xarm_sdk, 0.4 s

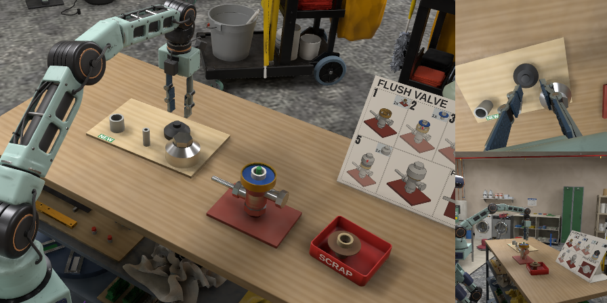R 634 240 116, -1 -1 -100, 37 -93 1, 42. Base. Camera -177 -844 1038, 53 57 -62, 76 -65 5
arm.set_servo_cartesian([633.7, 240.2, 115.5, 179.5, 0.6, 21.5])
arm.set_gripper_position(258)
base.move(0.0, 0.0, 0.0)

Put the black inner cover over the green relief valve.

arm.set_servo_cartesian([635.5, 254.9, 98.9, 179.9, 0.3, 22.5])
base.move(-0.1, 0.0, 0.0)
